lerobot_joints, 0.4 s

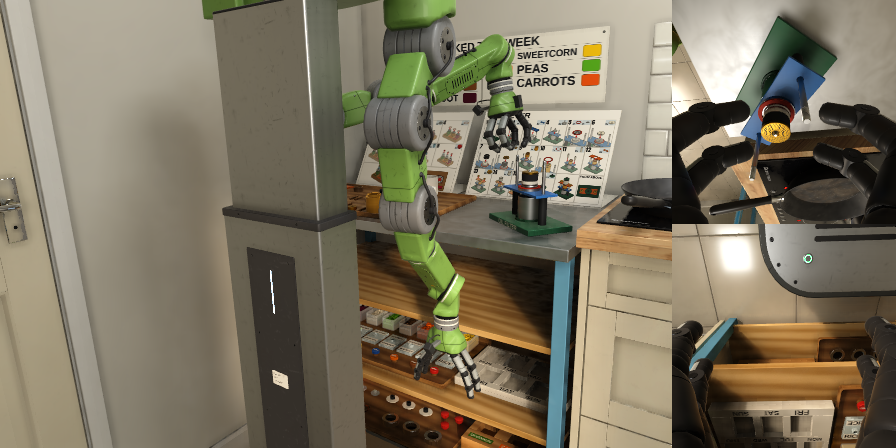R joints -8 -37 36 47 14 -55 -68, 211 -181 514, 0 0 -100, 0 100 0, 126, tips 18 -74 147, 18 74 147, -18 74 147, -18 -74 147. L joints -39 36 54 24 63 -138 -93, 506 -212 1052, -3 -21 -98, 99 -14 0, 49, tips 18 33 132, 18 -33 132, -18 -32 131, -18 32 131. Torso joints 718. Base. Camera -861 -775 1247, 73 63 -25, 64 -76 -6
{"right_j1.pos": -7.6, "right_j2.pos": -36.7, "right_j3.pos": 36.2, "right_j4.pos": 47.1, "right_j5.pos": 14.4, "right_j6.pos": -54.5, "right_j7.pos": -68.0, "right_grip.pos": 100, "right_thumb_x.pos": 18.4, "right_thumb_y.pos": -73.9, "right_thumb_z.pos": 146.7, "right_index_x.pos": 18.4, "right_index_y.pos": 73.7, "right_index_z.pos": 146.7, "right_middle_x.pos": -18.4, "right_middle_y.pos": 73.7, "right_middle_z.pos": 146.7, "right_ring_x.pos": -18.4, "right_ring_y.pos": -73.7, "right_ring_z.pos": 146.7, "left_j1.pos": -39.4, "left_j2.pos": 36.1, "left_j3.pos": 54.1, "left_j4.pos": 24.3, "left_j5.pos": 63.3, "left_j6.pos": -137.8, "left_j7.pos": -92.5, "left_grip.pos": 39, "left_thumb_x.pos": 18.4, "left_thumb_y.pos": 32.7, "left_thumb_z.pos": 131.6, "left_index_x.pos": 18.4, "left_index_y.pos": -32.6, "left_index_z.pos": 131.7, "left_middle_x.pos": -18.4, "left_middle_y.pos": -32.3, "left_middle_z.pos": 131.4, "left_ring_x.pos": -18.4, "left_ring_y.pos": 32.3, "left_ring_z.pos": 131.4, "t1.pos": 718.1, "forward.pos": 0.0, "left.pos": 0.0, "turn_left.pos": 0.0}

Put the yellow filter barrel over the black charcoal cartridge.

{"right_j1.pos": -7.5, "right_j2.pos": -36.7, "right_j3.pos": 36.2, "right_j4.pos": 47.2, "right_j5.pos": 14.4, "right_j6.pos": -54.4, "right_j7.pos": -68.1, "right_grip.pos": 100, "right_thumb_x.pos": 18.4, "right_thumb_y.pos": -73.8, "right_thumb_z.pos": 146.7, "right_index_x.pos": 18.4, "right_index_y.pos": 73.6, "right_index_z.pos": 146.7, "right_middle_x.pos": -18.4, "right_middle_y.pos": 73.6, "right_middle_z.pos": 146.7, "right_ring_x.pos": -18.4, "right_ring_y.pos": -73.6, "right_ring_z.pos": 146.7, "left_j1.pos": -30.6, "left_j2.pos": 18.9, "left_j3.pos": 72.8, "left_j4.pos": 24.6, "left_j5.pos": 69.4, "left_j6.pos": -148.7, "left_j7.pos": -91.1, "left_grip.pos": 40, "left_thumb_x.pos": 18.4, "left_thumb_y.pos": 33.0, "left_thumb_z.pos": 131.7, "left_index_x.pos": 18.4, "left_index_y.pos": -33.1, "left_index_z.pos": 131.8, "left_middle_x.pos": -18.4, "left_middle_y.pos": -32.5, "left_middle_z.pos": 131.5, "left_ring_x.pos": -18.4, "left_ring_y.pos": 32.6, "left_ring_z.pos": 131.5, "t1.pos": 718.2, "forward.pos": 0.1, "left.pos": 0.0, "turn_left.pos": 0.0}
